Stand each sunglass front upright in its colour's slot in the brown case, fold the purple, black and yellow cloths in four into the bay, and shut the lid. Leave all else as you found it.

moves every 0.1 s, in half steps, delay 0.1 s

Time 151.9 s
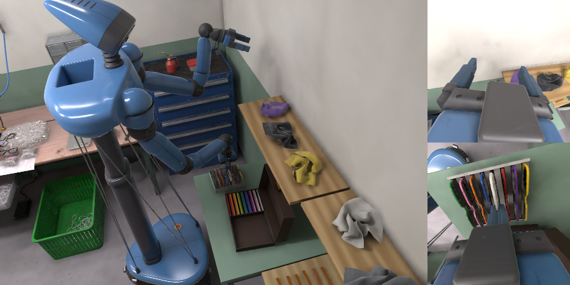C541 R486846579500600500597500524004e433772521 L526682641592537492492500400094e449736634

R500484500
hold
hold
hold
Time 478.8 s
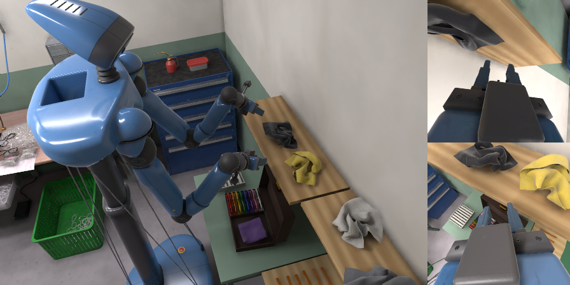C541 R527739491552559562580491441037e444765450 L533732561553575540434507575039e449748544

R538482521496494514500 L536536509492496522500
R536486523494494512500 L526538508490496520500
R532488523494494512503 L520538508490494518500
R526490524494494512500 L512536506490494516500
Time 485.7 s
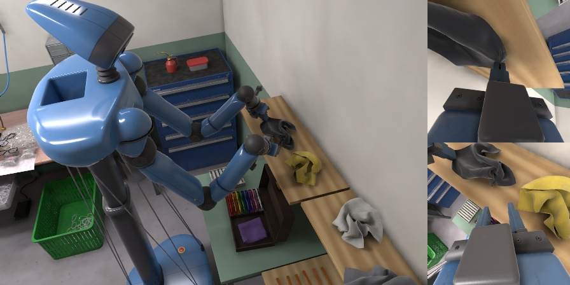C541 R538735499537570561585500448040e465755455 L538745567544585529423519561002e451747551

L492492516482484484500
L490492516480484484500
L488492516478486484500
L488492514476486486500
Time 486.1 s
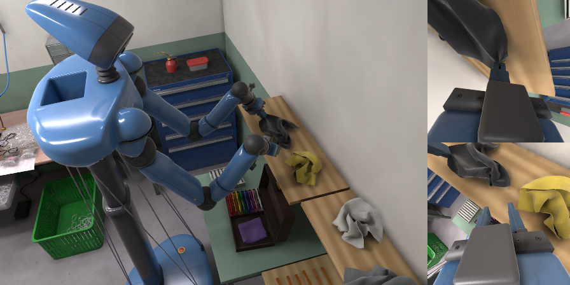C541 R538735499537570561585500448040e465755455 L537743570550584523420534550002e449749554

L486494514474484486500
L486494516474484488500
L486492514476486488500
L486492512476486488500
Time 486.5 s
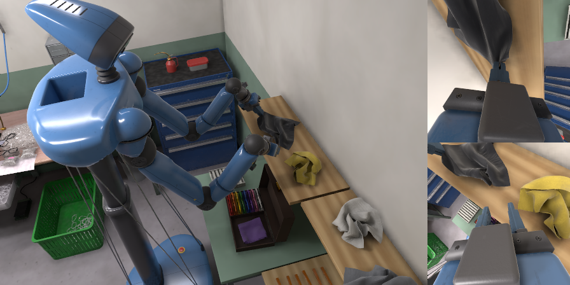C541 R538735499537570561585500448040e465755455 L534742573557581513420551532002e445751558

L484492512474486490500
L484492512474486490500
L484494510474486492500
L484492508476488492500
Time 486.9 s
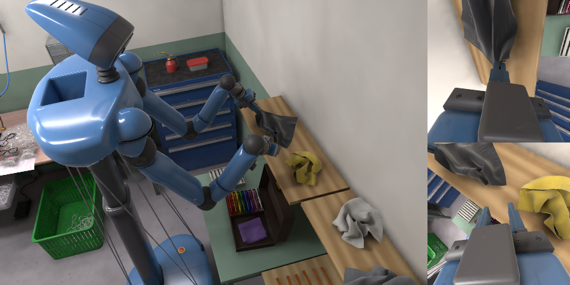C541 R538735499537570561585500448040e465755455 L530740576563578503422562510002e441754563

L484490508476490492500
L484492506478490494500
L486492506480490496500
L486492506482492496500
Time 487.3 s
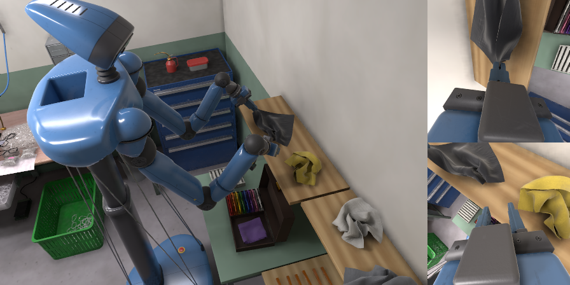C541 R538735499537570561585500448040e465755455 L527738578566574494425566492002e438755566

L488494504484492496500
L492496502490496498500
hold
hold
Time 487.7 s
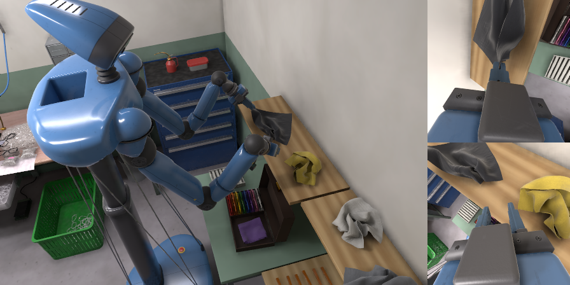C541 R538735499537570561585500448040e465755455 L525737579568572490427566482002e436756567

hold
hold
hold
R504500514498496502503
R508502528496492502500
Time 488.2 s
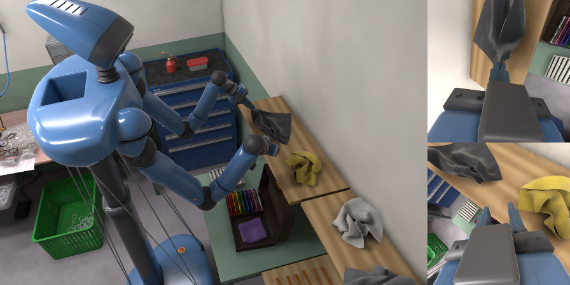C541 R538735500537570561586500448040e465755455 L525737579568572490427566483002e436756567

R509502536494492502500
R511502540494490504497
R511504546494488504500
R509504548492488504492
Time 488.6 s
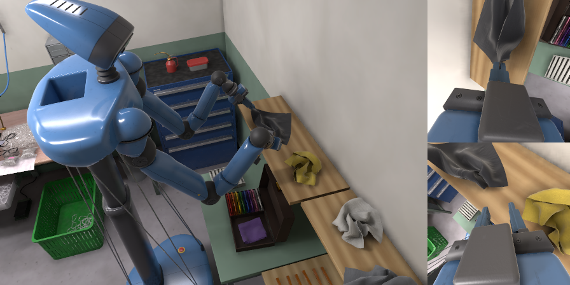C541 R541736509529574560590500456043e471751460 L525737579568572490427566483002e436756567

R505504548490488502500
R505504550492488502500
R503508550490488504500
R501510550490488504500
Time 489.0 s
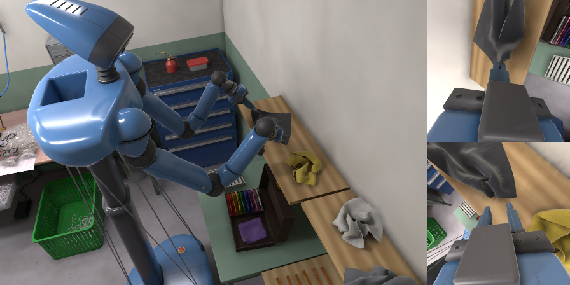C541 R542738521521579557594500465035e475746467 L525737579568572490427566483002e436756567

R499512548490488504500
R499516544488488504497
R497520538488488502507
R495522530490490502500
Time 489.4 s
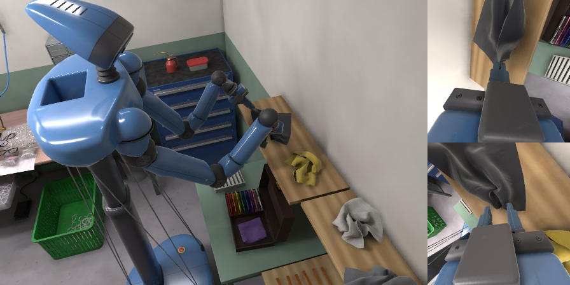C541 R542742531514584552597500474032e477742474 L525737579568572490427566483002e436756567

R496524522490492502500
R496522516492494502500
R498514508496496502497
R498504502498498500509
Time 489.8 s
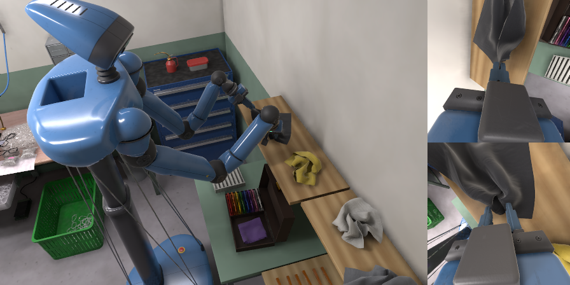C541 R541746534510588547598501478032e477741477 L525737579568572490427566483002e436756567

hold
hold
hold
hold
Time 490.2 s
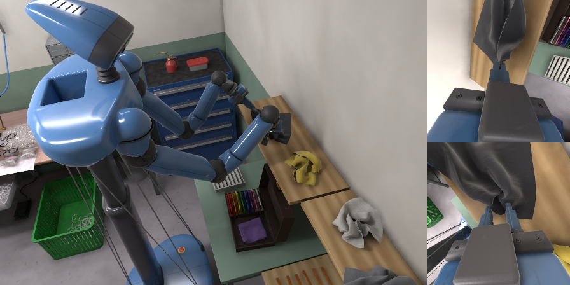C541 R541746534510588547598500479031e477740477 L525737579568572490427566483002e436756567

hold
R500494500
R500488500
R500484500
R498484498500500500495
R494486498
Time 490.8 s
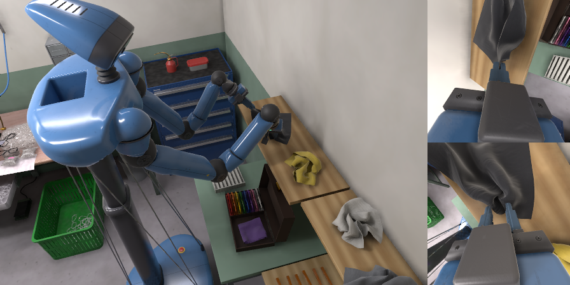C541 R541744534510588547598500479031e478739477 L525737579568572490427566483002e436756567

R490490498500500500491
R490502500
R494514500
R498518498
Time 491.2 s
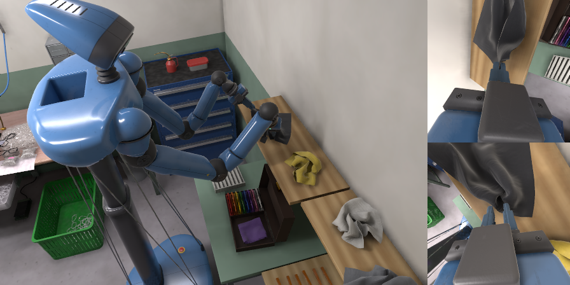C541 R540743534510588547598500479022e477740477 L525737579568572490427566483002e436756567

R498516498
R498514500
R500512500
hold
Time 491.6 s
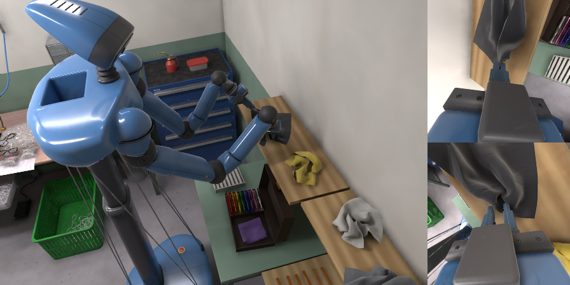C541 R539747534510588547598500479022e476742477 L525737579568572490427566483002e436756567

hold
hold
R498502500
R498504500
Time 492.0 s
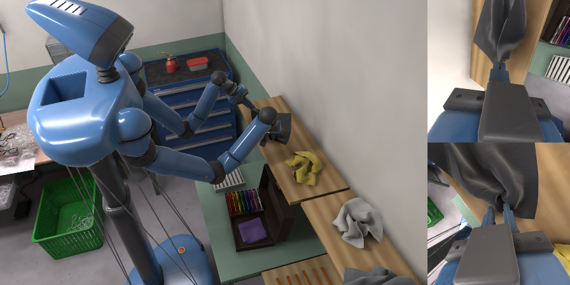C541 R540747534510588547598500479022e476742477 L525737579568572490427566483002e436756567

R500506500
R500506500
R500506500
R500506500
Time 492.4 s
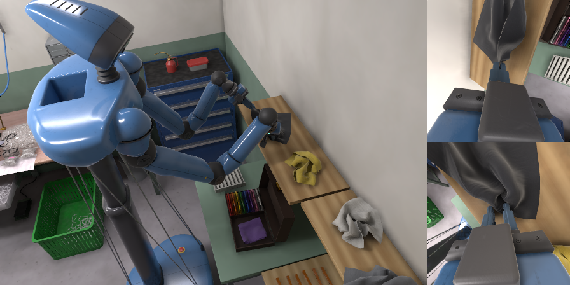C541 R539749534510588547598500479022e475742476 L525737579568572490427566483002e436756567

R500508500
R500510500
hold
R500508500
R500508500500500502495
L502500500
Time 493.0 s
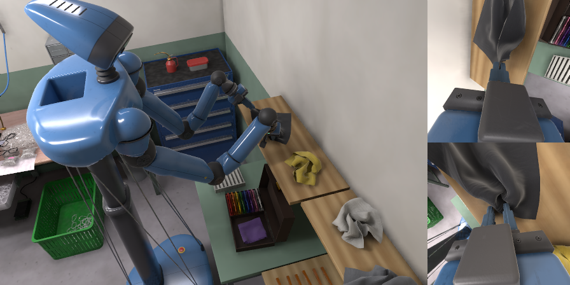C541 R539749534510587547598500479022e475743476 L525737579568572490427566483002e436756567

hold
hold
hold
hold
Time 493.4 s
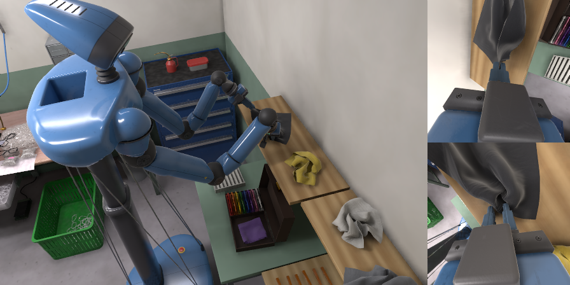C541 R539749534510587548598500479018e475743476 L525737579568572490427566483002e436756567

R498508500498500500495
R498508500
hold
R500508500500500502500
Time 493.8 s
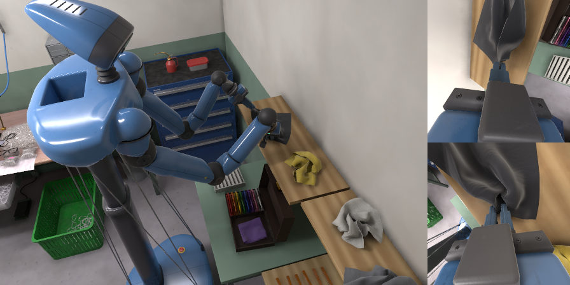C541 R539749534511588547598499479013e475743476 L525737579568572490427566483002e436756567

R500508500500500502497
hold
R500508500498500502497
hold
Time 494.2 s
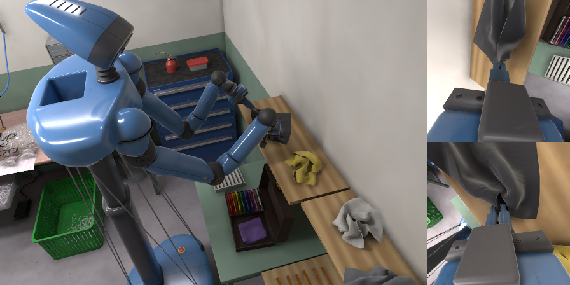C541 R539749534510588547598500479007e475743476 L525737579568572490427566483002e436756567

hold
R500508500500500500500
hold
hold
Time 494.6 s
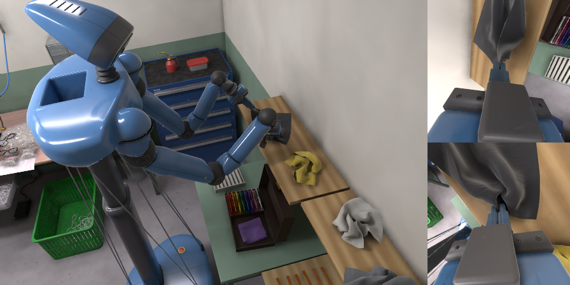C541 R539749534510587548598500479007e475743476 L525737579568572490427566483002e436756567

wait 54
R500506500
R500504500
R500500500
R500498500
hold
R498500500500500500495
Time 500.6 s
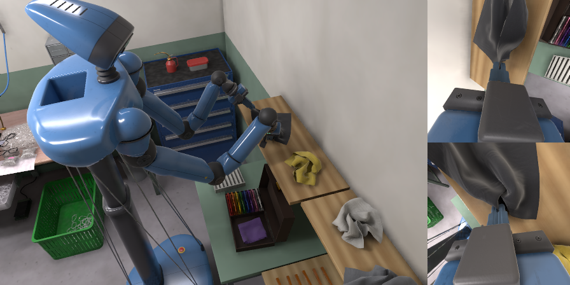C541 R540748534510588547598500479004e475743476 L525737579568572490427566483002e436756567

hold
hold
hold
hold
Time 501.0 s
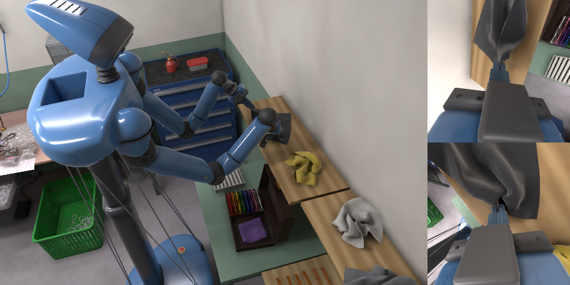C541 R539748534510587547598500479003e475743476 L525737579568572490427566483002e436756567

hold
hold
R500488500504500492500
R500476498506498484500
R500474498504494480500
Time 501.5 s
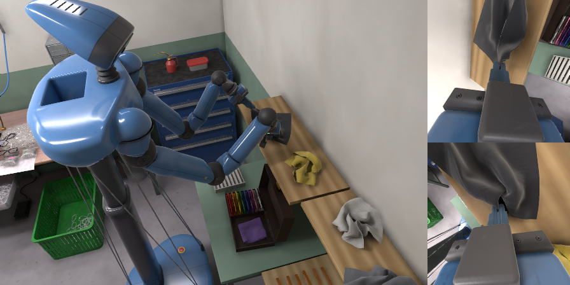C541 R539747534513586549598497479003e474744476 L525737579568572490427566483002e436756567

R498480498502490476500
R496486498500490474500
R496488500496488472500
R496488498493486470500
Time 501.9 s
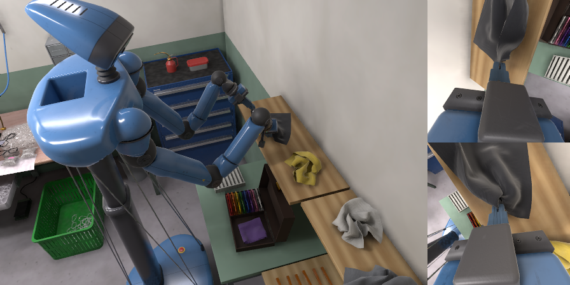C541 R539743533526582551597479486003e470747475 L525737579568572490427566483002e436756567

R494488498493486470500
R494490496492486472500
R494490496490486472500
R494488496488488472500
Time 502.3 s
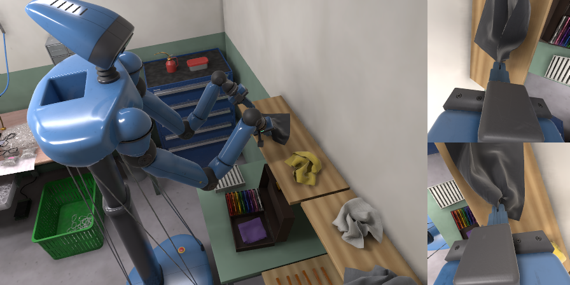C541 R538740533538578549590457499003e466750475 L525737579568572490427566483002e436756567

R494488494488488472500
R494490494490488476500
R494492494490490478500
R494490494490492480500
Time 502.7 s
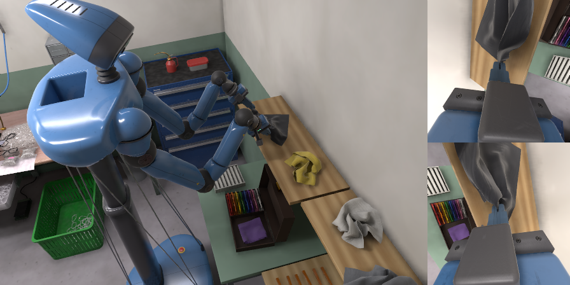C541 R537738532547574547581442510003e462752475 L525737579568572490427566483002e436756567

R494492496490492482500
hold
hold
R500498498500500500500
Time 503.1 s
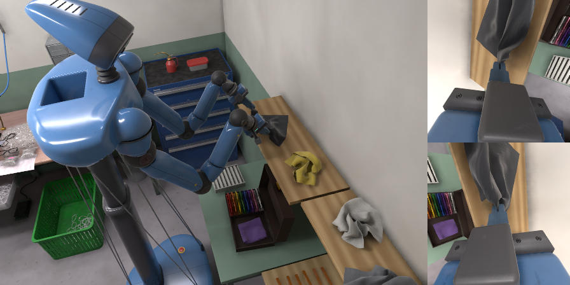C541 R536737531554571545573434518003e460754475 L525737579568572490427566483002e436756567

hold
R500500500
hold
hold
R490500492500500498500 L490500496500498498500
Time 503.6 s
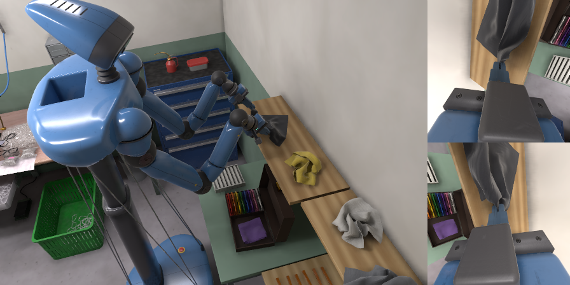C541 R536737531554571545573434518003e460754475 L525737579568572490427566483002e436756567

R482500486500500496500 L480500490500498496500
R476502482500502496500 L474500486500500496500
R474502480500502496500 L472500486500500496500
R472504478498500496500 L470504485500500496500
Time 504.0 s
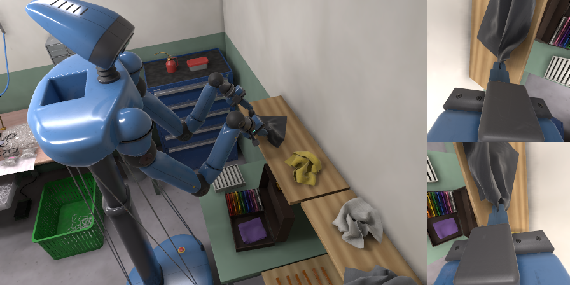C541 R532737528556570544571432517003e455757472 L521737577570571491429568482002e432759565

R472506478498500496500 L468504483
R470508477500502496500 L466506483502500498500
R468508475 L466510483
R466510473498502498500 L464512481500500498500
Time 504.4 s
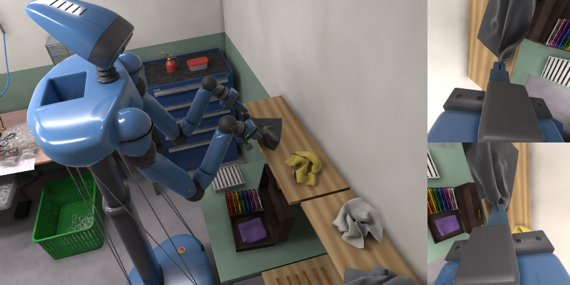C541 R525739523558569543569430517003e449761468 L513739573572569491431570483002e425762562

R465514471 L462512479
R464518471498502502500 L462516477500500502500
R464522471 L462520477498500504500
R465526471496500504500 L464524477498500504500
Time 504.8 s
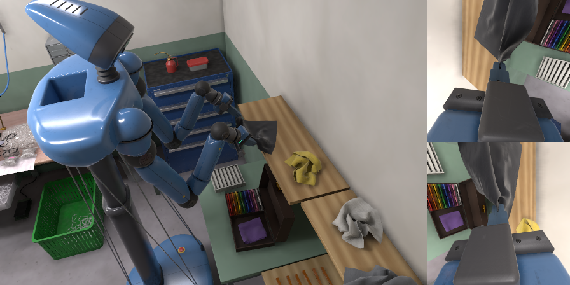C541 R517742516559569542570430517003e441765463 L505742568572569491430570483002e416766559

R465528471496500506500 L464528475498500506500
R465530471498500508500 L464530475498500510500
R467532471498500510500 L466534477498500512500
R468536473496502512500 L468536477498500512500
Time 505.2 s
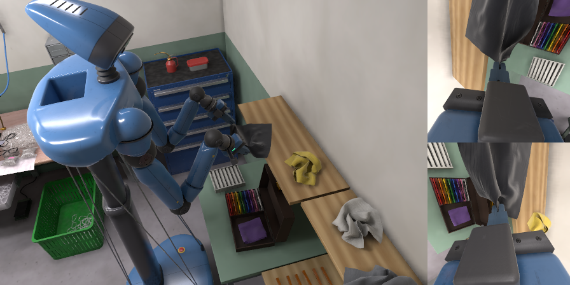C541 R510749510555573540573434518003e433767457 L497748563568573490427565482002e407768555

R468538473496500514500 L466538475496500512500
R466538473496500514500 L466540477496500514500
R466538475496500514500 L466540477496500514500
R464538475496500514500 L464538477496500514500
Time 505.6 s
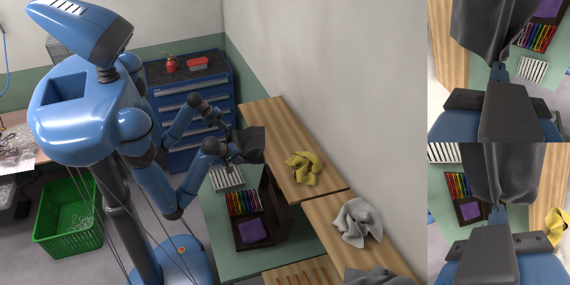C541 R502757504548579538579442520003e426769452 L489757557560579488421558481002e399769553

R464538475496500514500 L464536477496500514500
R464536477496500514500 L464536479496500514500
R466536477496500514500 L464536481498500514500
R466534479496500514500 L464534481498498514500
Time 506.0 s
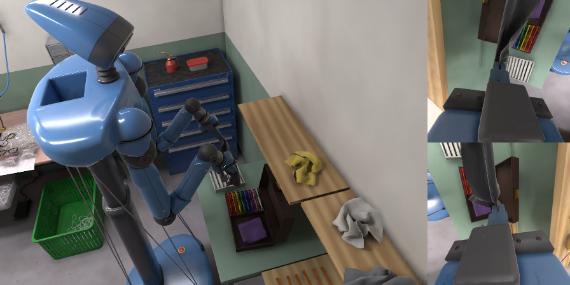C541 R494766499539585536585452521003e419769447 L481766552552584485415548479002e391769551

R464534481496500514500 L464534481496498514500
R464532481496500514500 L466532481496500514500
R466532481496500512500 L466532483496500512500
R468530481496500512500 L466530485498500512500
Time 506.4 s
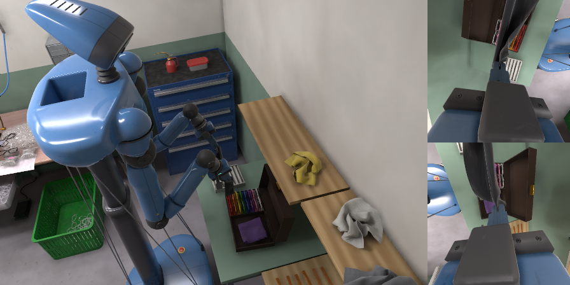C541 R486773494530589534589461522003e412769443 L474773547543589484411539478002e384769551

R468528483496500512500 L468528485498500512500
R470526485496500510500 L472526486498500510500
R472524486498500510500 L472526486498500510500
R474522486498500510500 L474522488498500510500
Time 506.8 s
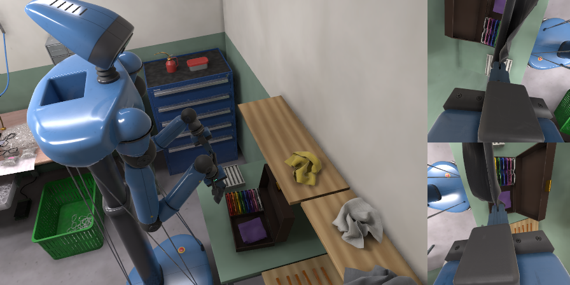C541 R480779491524592532592468523003e407768441 L467779544536591482408532477002e379768550

R476520486498500508500 L474520488498500510500
R478518488498500508500 L478518490498500508500
R482516490498500506500 L482516492498500506500
R490508494498500504500 L488510496498500504500
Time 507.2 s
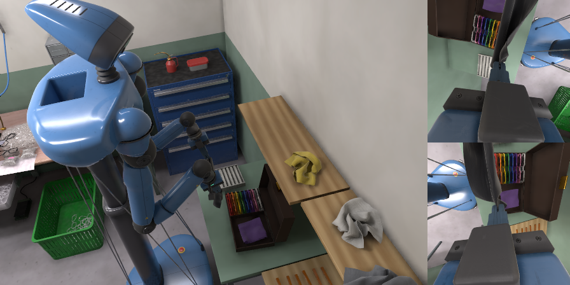C541 R474784488517594531594476523003e401767438 L461784541530594481406525477002e374767551

hold
R500500500 L500500500
hold
hold
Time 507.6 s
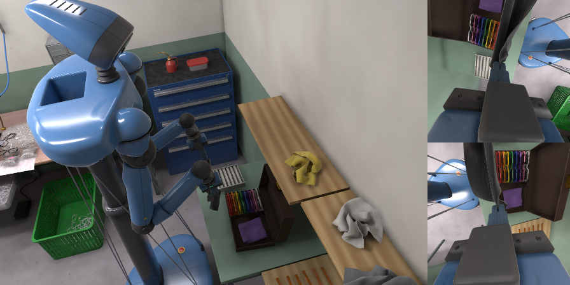C541 R473785488516594530594477523003e401767438 L460785541529594480406524477002e373767551

hold
hold
hold
hold
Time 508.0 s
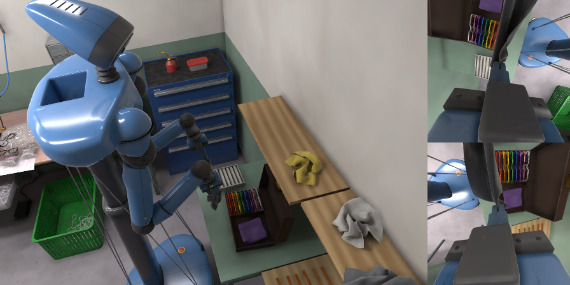C541 R473785488516594530594477523003e401767438 L460785541529594480406524477002e373767551

hold
hold
hold
hold
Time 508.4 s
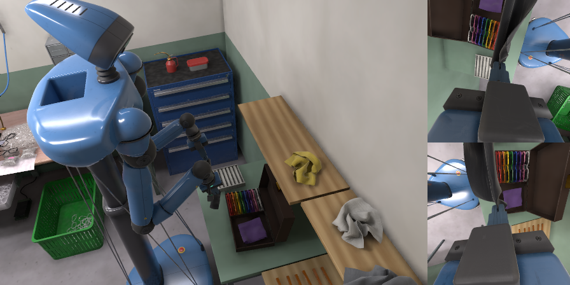C541 R473785488516594530594477523003e401767438 L460785541529594480406524477002e373767551

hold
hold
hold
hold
